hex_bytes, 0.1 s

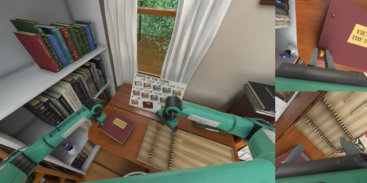R 169 591 293, -1 100 1, 62 1 -78, 110. L -256 709 369, 0 100 -1, 92 0 -40, 20. Base. Head -6 45. Camera 774, 1 71 70, 100 -2 0

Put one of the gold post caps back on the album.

800800800800800800000800800800800800800B6B800800800800800
